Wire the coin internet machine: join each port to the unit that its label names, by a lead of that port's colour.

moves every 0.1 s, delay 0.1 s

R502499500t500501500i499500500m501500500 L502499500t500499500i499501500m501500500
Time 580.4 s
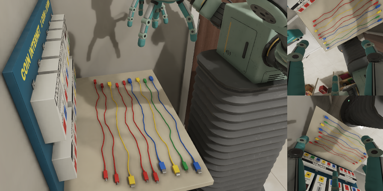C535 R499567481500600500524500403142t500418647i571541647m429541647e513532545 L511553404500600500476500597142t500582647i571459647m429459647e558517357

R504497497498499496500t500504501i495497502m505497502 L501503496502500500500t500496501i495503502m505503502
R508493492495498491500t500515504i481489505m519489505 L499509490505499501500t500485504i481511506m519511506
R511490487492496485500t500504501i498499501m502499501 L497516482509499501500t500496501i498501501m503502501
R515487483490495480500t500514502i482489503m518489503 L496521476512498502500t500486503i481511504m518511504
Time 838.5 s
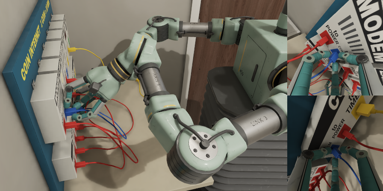C535 R437633423423561483559579513028t500481645i520512646m480512646e514582494 L450593371423561481441421486027t500519645i520489646m480489647e523582324

R505490502t500487504 L506490501t500511504
R509487503500500500500t500494502 L510487502t500505502m502501499
R519484505500500498500i499499500m501499500 L519483504501499498500t500504502m501500500
R530481507501500496500t500498501 L529480507501500496500t500502501
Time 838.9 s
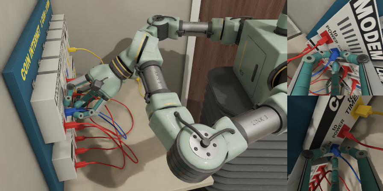C535 R439631423423561483559579513032t500475647i520512646m480512646e514580496 L451591372423561480441420486030t500524647i520489646m481489647e523581323

R546479511501501493500t500503499 L543475511502499493500t500498499
R559478514502501491500t500504498 L555472514502498492500t500497499
R568482517502503490500t500504498 L564475517503494491500t500497499
R572488517502505490500 L568481517503488490500
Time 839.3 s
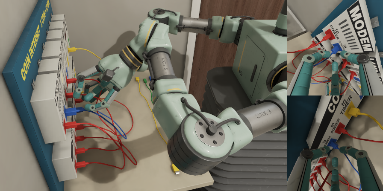C535 R449626425426565484564576513030t500476647i519511646m481511646e515574501 L461586374426565481437424484030t500524647i520489646m481489647e524570322

R569494517502512490500t500501500 L565490516503482490500
R563499516502518491500 L559497514503478491500
R554502519501523492500 L551505512502475493500
R547504523501525494500 L546512510502474494500
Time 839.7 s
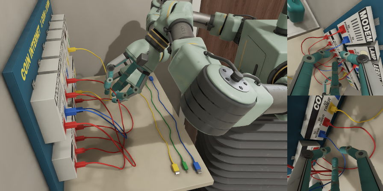C535 R470624431431572491572569509028t500478646i519511646m481511646e517565504 L480582379435572474434430473029t500523647i520489646m481489647e528548326

R541506530500527496500 L543520509502473495500e505460537
R537508537501527498500 L542526509502473497500e501470538
R532509542500528499500 L541532508502473498500
R527510547500528499500 L539536507502473499500
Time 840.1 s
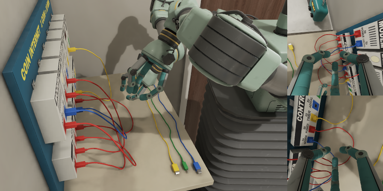C535 R483626439435576508575565489028t500478646i519511646m481511646e518556499 L494587382448576460440435454029t500523647i520489646m481489647e531533336

R520510549500528499500 L536539504501473499500
R514510552500527499500 L532541502501473499500
R509511553500527499500 L526543498501474499500
R505511554500527500500 L521545496501474499500e484516524
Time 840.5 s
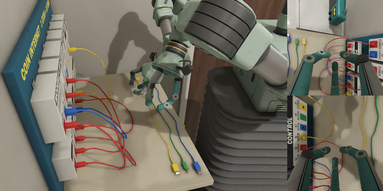C535 R490629453441576526570565469028t500478646i519511646m481511646e520551499 L505598383461577449454436439029t500523647i520489646m481489647e530528348

R503511554501528500500 L518546495500474499500e481522522
R501511553501527501500 L516547496499474500500e480525523
R502511551502527501500 L516547498498474501500e480527526
R502512550502527502500 L515547501497474501500e480529529
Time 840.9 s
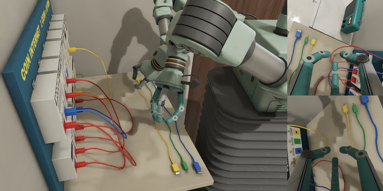C535 R491633470450576541558565451028t500478646i519511646m481511646e521550504 L511612382477577441472436428029t500523647i520489646m481489647e525532356

R502514548503527502500 L515547503496474501500e480532531
R502516547504527503500e499517513 L515548504495474501500e481535531
R502518544505525502500e497525514 L514549504495476501500e482538529
R502520541505524502500e497533517 L513548503495477500500e483540524
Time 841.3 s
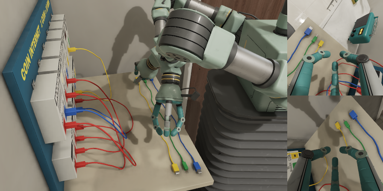C535 R491637485462574555541567438028t500478646i519511646m481511646e522551508 L516627382494575434492433426029t500523647i520489646m481489647e519541365

R502520535504521502500e497531515 L512544502496480500500e485539517
R501519529503519501500e498529514 L510539499497482500500
R501517521502516501500e498527510 L508532497499485500500
R500514514501513501500e498524507 L506524495499488500500
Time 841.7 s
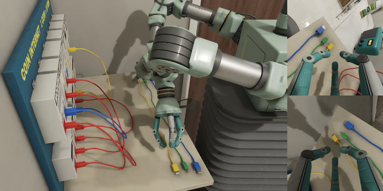C535 R492643497475571566525570433028t500478646i519511646m481511646e522559513 L520641383509571430509430429029t500523647i520489646m481489647e515552372

R501509507 L504514496500492500500
hold
R502501501500502500500 L502502498
R501499500
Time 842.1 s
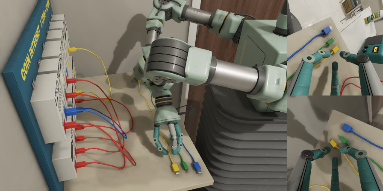C535 R492647501482571569517571431028t500478646i519511646m481511646e521565515 L521647382516570431516429431029t500523647i520489646m481489647e513557371

hold
hold
hold
hold
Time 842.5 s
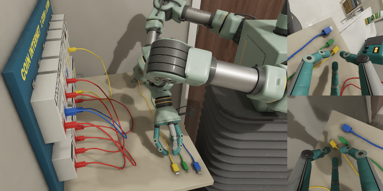C535 R492647501483571569516571431028t500478646i519511646m481511646e521565515 L521647382517571431516429431029t500523647i520489646m481489647e513557371

L501499498
R501498498 L500499498
hold
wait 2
L501499499
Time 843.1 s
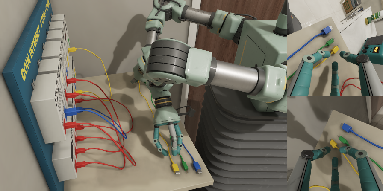C535 R492647501483571569517571431028t500478646i519511646m481511646e521565515 L521647382517571431516429431029t500523647i520489646m481489647e513557371

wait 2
R498502508500502500500 L503503493
R495505517500504500500 L505506487
R494509525500505500500 L506510482
R494510528500505500500 L507511480
R495509524 L506510483
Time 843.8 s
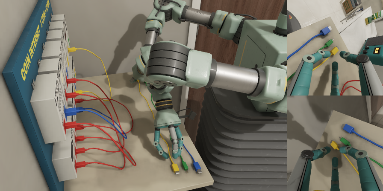C535 R491648504485571569515571431028t500478646i519511646m481511646e522566517 L522649379517571431516429431029t500523647i520489646m481489647e513558369

R496506519 L504508486500501500500
R495504511 L500506490
R494503504 L497506494
R491504500 L496506496
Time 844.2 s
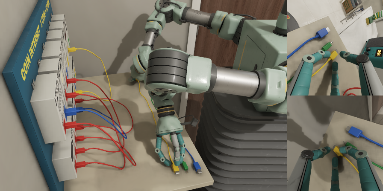C535 R489651511487571569513571430028t500478646i519511646m481511646e524569521 L523652375516571431516429431029t500523647i520489646m481489647e513561365

R490504498 L497507498t500495500i497502500m504502500
R492505498 L500507499t500494500i496502500m504503500
R496506498t500504500m503498500 L502507500t500494500i496502500m504503500
R500507499m504498500 L503505500t500494500i496502500m505502500
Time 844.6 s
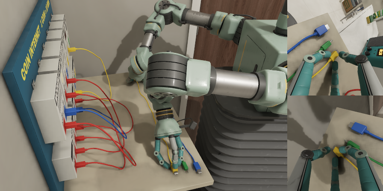C535 R486653511487571570513571430028t500478646i519509646m481511646e523571521 L522654374516571431516429431022t500519647i518490646m484491647e512563364

R502507500t500505500i501502501m504498500 Lt500494499i500498500m501499500
Rt500505500m504498500 Lt500494500i501497501m500497500
R502503500t500505500m504499500 Lt500495500
R502502500t500505500m502501500 Lt500495500
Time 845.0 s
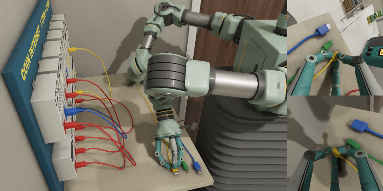C535 R486654511487571570513571430019t500483646i518508645m485507646e523573520 L522655374516571431516429431014t500511647i516494645m484495646e512564365

Rt500505500m499502500 Lt500498499i498498500m503498500
Rt500505500 Lt500494496i492502497m510502496
Rt500505500 Lt500489493i486505493m516505492
Rt500505500 Lt500488493i484506492m517506491
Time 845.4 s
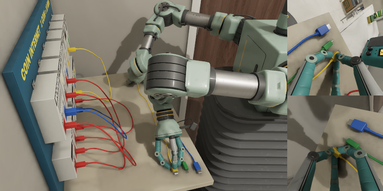C535 R486655511487571570513571430014t500490647i517507645m485506646e523573520 L522655374516571431516429431012t500509647i515494645m485495646e512564365

Rt500502498i497502500m504501499
Rt500504497i493500498m507498497
hold
Rt500506497i493499498m508498497
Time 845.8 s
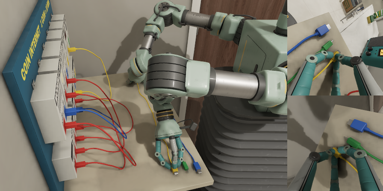C535 R486655511487571570513571430012t500492646i517506645m486506645e523573520 L522655374516570431516429431009t500508645i514495645m486495645e512564365

Ri492499498m509498497
R502498500500499500500t500507497i491498497m510497496 L501499500
R502488496501497500500i490498496m511496495 L500489504501502500500
R503476492501493500500t500508496i489497495m512496494 L498477508500504500500
R501467491502487501500i488496494m513495493 L495463511500510501500t500492496m517505492
